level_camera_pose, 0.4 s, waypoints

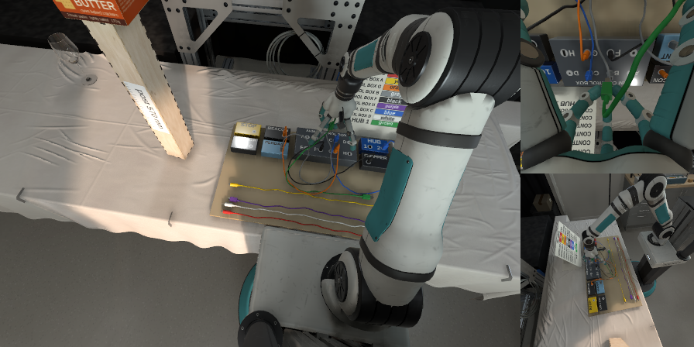R 258 678 555, 0 100 0, -45 0 89, 112, tips 0 -118 127, 112 -36 129, 10 8 143, -35 49 147, -12 -7 144. Base. Camera 870, 0 88 47, 100 0 0
R565669389500600500455500589112t500500500i500500500m500500500r500500500l500500500 B500500500

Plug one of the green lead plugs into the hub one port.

R599672389500600498455502589096m490493493l511507493
